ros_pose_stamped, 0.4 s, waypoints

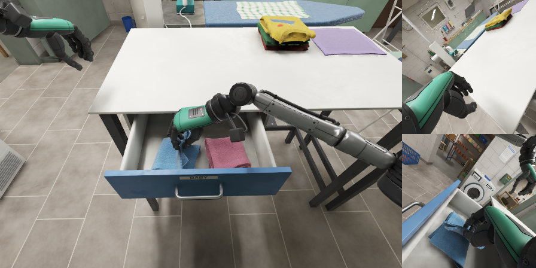R 466 52 853, 0 24 -97, 0 97 24, 0, tips 17 43 123, 23 59 126, 4 55 125, -13 50 122, -28 51 109. L 630 321 1014, 14 -12 -98, -89 42 -18, 23, tips 15 -28 124, 21 -66 125, 4 -66 125, -13 -66 122, -28 -68 109. Base. Head 0 42. Camera 141 0 1283, 65 0 -76, 0 -100 0
right_pose: {position: {x: 0.4660, y: 0.0521, z: 0.8528}, orientation: {x: -0.001, y: 0.993, z: 0.121, w: 0.000}}
right_gripper: {position: 0.0000}
right_thumb: {thumb_x: 0.0174, thumb_y: 0.0426, thumb_z: 0.1230}
right_index: {index_x: 0.0230, index_y: 0.0585, index_z: 0.1262}
right_middle: {middle_x: 0.0041, middle_y: 0.0552, middle_z: 0.1252}
right_ring: {ring_x: -0.0126, ring_y: 0.0495, ring_z: 0.1218}
right_little: {little_x: -0.0277, little_y: 0.0513, little_z: 0.1094}
left_pose: {position: {x: 0.6302, y: 0.3209, z: 1.0136}, orientation: {x: -0.532, y: 0.841, z: -0.089, w: 0.026}}
left_gripper: {position: 0.0228}
left_thumb: {thumb_x: 0.0149, thumb_y: -0.0280, thumb_z: 0.1244}
left_index: {index_x: 0.0210, index_y: -0.0657, index_z: 0.1253}
left_middle: {middle_x: 0.0040, middle_y: -0.0660, middle_z: 0.1250}
left_ring: {ring_x: -0.0129, ring_y: -0.0663, ring_z: 0.1216}
left_little: {little_x: -0.0275, little_y: -0.0685, little_z: 0.1092}
base: {forward: 0.0000, left: 0.0000, turn_left: 0.000}
head: {pan: -0.002, tilt: 0.734}

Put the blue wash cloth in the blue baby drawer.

right_pose: {position: {x: 0.4644, y: 0.0290, z: 0.8294}, orientation: {x: -0.010, y: 0.994, z: 0.112, w: -0.002}}
right_thumb: {thumb_x: 0.0201, thumb_y: 0.0753, thumb_z: 0.1047}
right_index: {index_x: 0.0193, index_y: 0.0352, index_z: 0.1155}
right_middle: {middle_x: 0.0045, middle_y: 0.0453, middle_z: 0.1202}
right_ring: {ring_x: -0.0126, ring_y: 0.0494, ring_z: 0.1218}
right_little: {little_x: -0.0276, little_y: 0.0519, little_z: 0.1094}
left_pose: {position: {x: 0.6303, y: 0.3209, z: 1.0135}, orientation: {x: -0.529, y: 0.844, z: -0.089, w: 0.027}}
left_gripper: {position: 0.0229}
left_thumb: {thumb_x: 0.0148, thumb_y: -0.0277, thumb_z: 0.1244}
left_middle: {middle_x: 0.0039, middle_y: -0.0662, middle_z: 0.1250}
left_little: {little_x: -0.0276, little_y: -0.0683, little_z: 0.1092}
base: {forward: -0.0001, left: 0.0003, turn_left: 0.000}
